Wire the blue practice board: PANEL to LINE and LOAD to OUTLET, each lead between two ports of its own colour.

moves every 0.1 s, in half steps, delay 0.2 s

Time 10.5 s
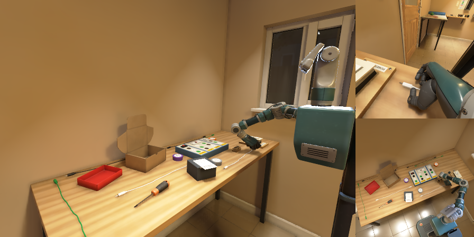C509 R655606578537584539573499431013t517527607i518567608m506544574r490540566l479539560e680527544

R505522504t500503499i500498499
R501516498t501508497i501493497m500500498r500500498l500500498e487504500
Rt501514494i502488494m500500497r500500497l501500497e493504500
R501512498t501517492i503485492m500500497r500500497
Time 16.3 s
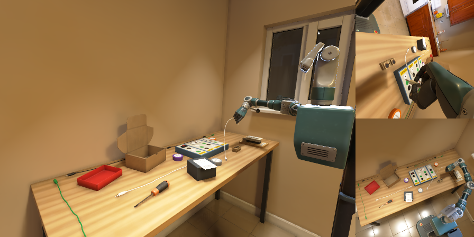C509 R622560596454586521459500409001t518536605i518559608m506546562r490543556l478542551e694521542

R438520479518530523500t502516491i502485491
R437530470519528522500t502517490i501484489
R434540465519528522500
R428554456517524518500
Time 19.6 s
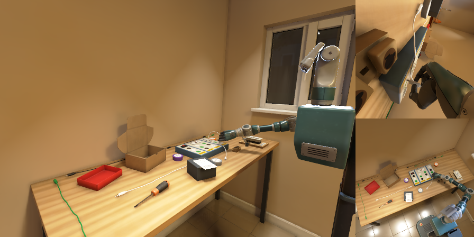C509 R587593583437542566427498432001t518536605i518559607m506546562r490543556l478542551e706549535

R507512498494500495500t502516491i503485491e500510497
R505516496495500496500t503519489i504483489e497514498
R504518498498500496500t503521487i504480486e497514498
R505520496498500496500t504522484i505478483e498516496
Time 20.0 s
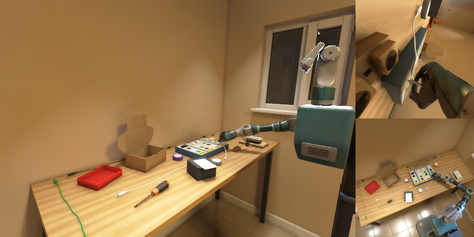C509 R588594583438545564427497432000t518537605i518559608m506545563r490543556l478542551e706549535

R505518496t505523483i506477482e497512498
hold
hold
hold
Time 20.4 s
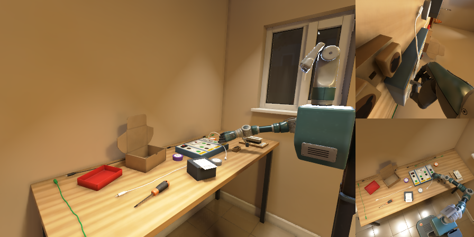C509 R588596583438546564427497432000t517538605i518559608m506545563r490543556l478542551e706551535

R504514498
R504516498
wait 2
R504508498
R501502498
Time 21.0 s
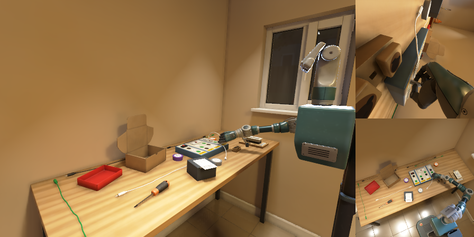C509 R588596583438546564427497432000t517538605i518560608m506545563r490543556l478542551e705551535

R501496498
R501494498
hold
R502498497
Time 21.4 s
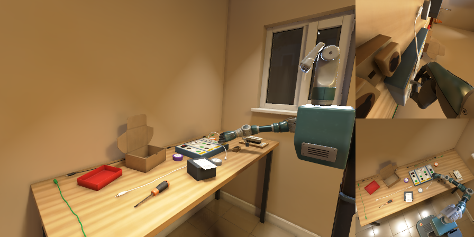C509 R588596583439547563427497432000t517538605i518559608m506545563r490543556l478542551e705551535

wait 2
Rt503518488i504481487
Rt501507496i501493496
Rt500499500i500501500
Rt500498500
Rt500497500i500502500
Rt500497500i500502500
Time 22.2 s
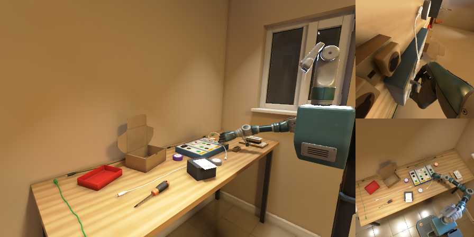C509 R588595583439547564427497432000t517538606i518560608m506545563r490543556l478542551e706550535

Rt500497500i500502499
hold
R499494494t500497500i499502499
R509478482t500494501i499504500m500499505r500500503l500499501
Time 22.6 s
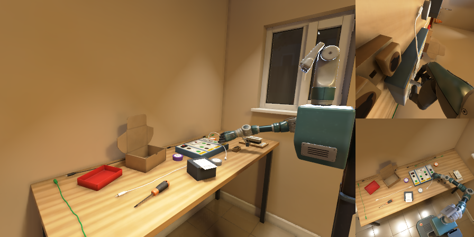C509 R588596583439547564427497432005t517534606i518563608m506545563r490543556l478542551e706550535

R520460467i500503500m500500506r500498506l501498505
R523456450496504495500m500500506r500496505l500498504
R521462438490508490500m500500506r500498505l500498506
R512474444485512486500m500499505r500500503l500499504
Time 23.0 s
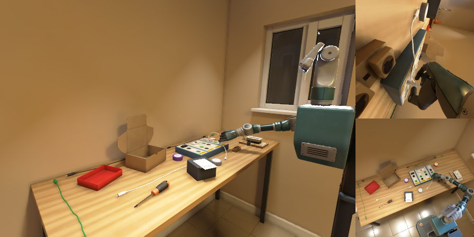C509 R590592580439547564427497432011t517529606i517567608m506544567r490543559l478541553e709547535

R505488456481514486500r500501503l501500504
R498498466479516484500r500500502
R498502469475518484500m500500501
R498504469473520482500r500499501
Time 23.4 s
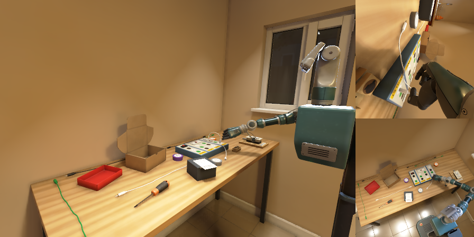C509 R593587571447557563422498437012t517528606i518567608m506543573r490541564l478539559e712533536

R497506468472520481500e480486510
R496508469472520481500e478492509
R496508472472522484500e476496509
R496512472471522486500e476498509
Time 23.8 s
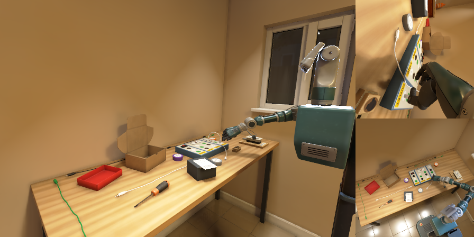C509 R594589565463573557415498448012t517528606i518567608m506543574r490540566l479539560e709530537

R495510474470520487500
R494510475468520486500
R495510476470520487500
R495510476468520489500
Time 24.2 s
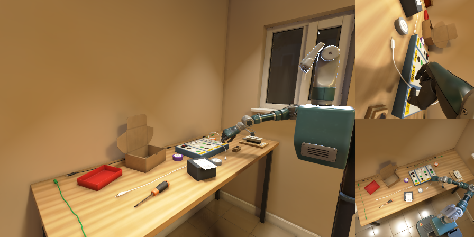C509 R594591560479587545408498461012t517528606i518567608m506543574r490540566l479539560e704529539

R497508478469520492500
R496508479469520492500
R496508479468520493500
R494508481468520493500
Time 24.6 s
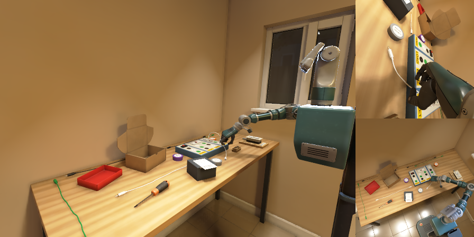C509 R593594555492596527403499474012t517528606i518567608m506543574r490540566l479539560e700529540

R496506479466520495500
R494504481468520496500
R496502482468520499500
R496502482468520499500
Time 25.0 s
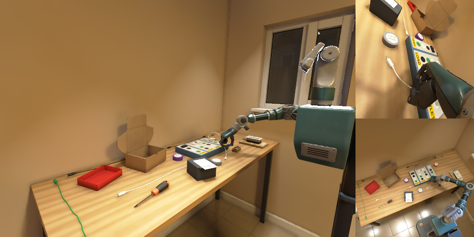C509 R592596550500600502400500490012t517528606i518567608m506543574r490540566l479539560e696530541

R497500480467522500500
R496498482467522500500
R496496482468520503500e500504500
R498496483468520503500
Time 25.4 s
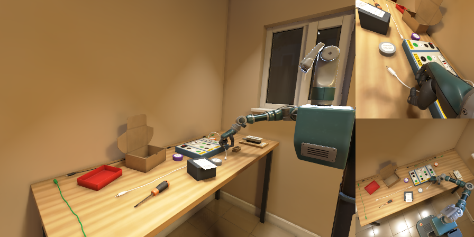C509 R592596546499598482400500503012t517528606i518567608m506543574r490540566l479539560e696531541

R496496485469520504500
R498498483469520504500
R497502480471518506500
R497506480475516506500
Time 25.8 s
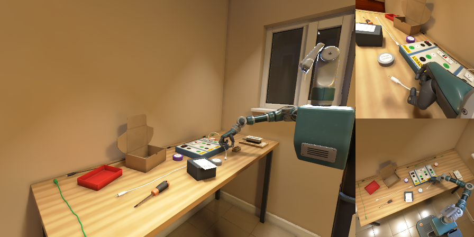C509 R591595542492591459402500519012t517528606i518567608m506543574r490540566l479539560e697533541

R496524482486510505500
R496534485
R497526490
hold
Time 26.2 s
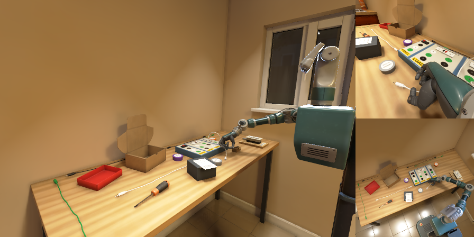C509 R590598539485584447404501528012t517528606i518567608m506543574r490540566l479539560e698537540

hold
R499500494
R494508478500502500500
R486516459500504500500
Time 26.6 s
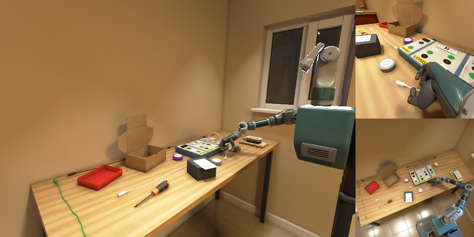C509 R589601538485584447404500528012t517528606i518567608m506543574r490540566l479539560e698537540

R481526446500506500500
R482530447
R487532460e483506502
R492530474t500503500i500497500e483504502
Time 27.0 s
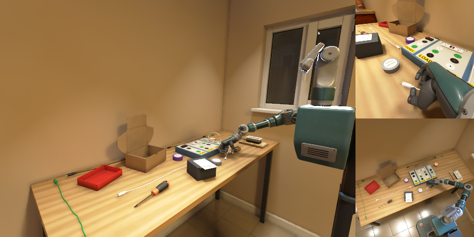C509 R587605531484584448405501531012t517528606i518567608m506543574r490540566l479539560e696537541

R497524488t500503499i500498499e489504502
R499518494t501508497i501492497m500500498r500501498l500500498e496512499
Rt500500499i500498500m500501500r499500500l500499500
R500502497t501505498i501494498m500500498r500500498l500500499
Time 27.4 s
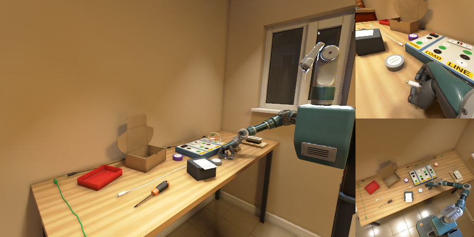C509 R585610526483584448405501531009t517530606i518565607m506543574r490540566l479539560e693538541

R501502496t501510496i502490496m500500497r500500497l500500497
Rt500498502i500502502m500500502r500500501l500500501
Rt499495503i499505503m500500502
Rt499496502i499502502m500500503r500500503
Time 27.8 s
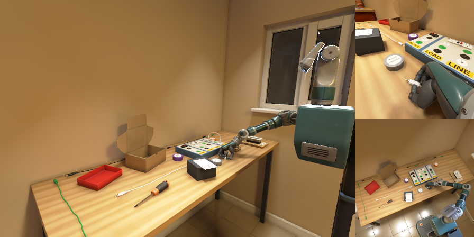C509 R585611527483584448405500531001t518536604i519559606m506543571r490540563l479539557e693539541

Rt500506498i501493497m500500499r500501500l500500499
Rt501514494i502486493m500500497r500500497l501500497
Rt502518490i503484490
Ri503486492m500500497r500500497l501501497
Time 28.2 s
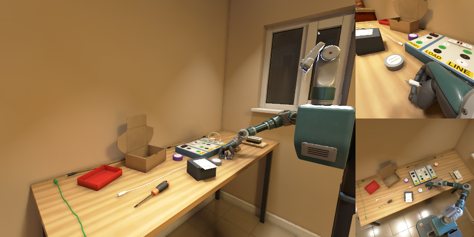C509 R585611527483584448405500531002t518534605i519559607m506543573r490540566l478539559e693539541

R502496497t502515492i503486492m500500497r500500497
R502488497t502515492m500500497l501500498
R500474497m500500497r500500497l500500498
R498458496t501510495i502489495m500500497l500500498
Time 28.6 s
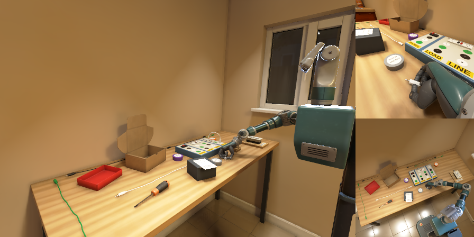C509 R585611527484584448405501531000t518537605i519558606m506543568r490540562l479540556e693539541

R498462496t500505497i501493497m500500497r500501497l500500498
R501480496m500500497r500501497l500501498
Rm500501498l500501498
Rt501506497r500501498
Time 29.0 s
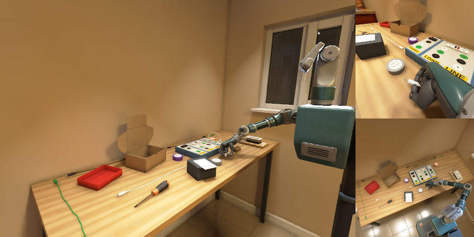C509 R585604526483584448405500531000t517536605i518558607m507543565r490541559l479540553e694536541

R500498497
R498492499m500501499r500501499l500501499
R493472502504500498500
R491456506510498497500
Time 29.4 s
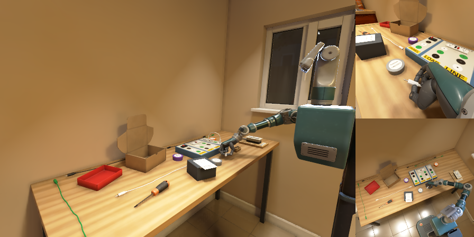C509 R585604526483584448405501531001t518536605i518558607m507544563r490542556l478541551e695536541

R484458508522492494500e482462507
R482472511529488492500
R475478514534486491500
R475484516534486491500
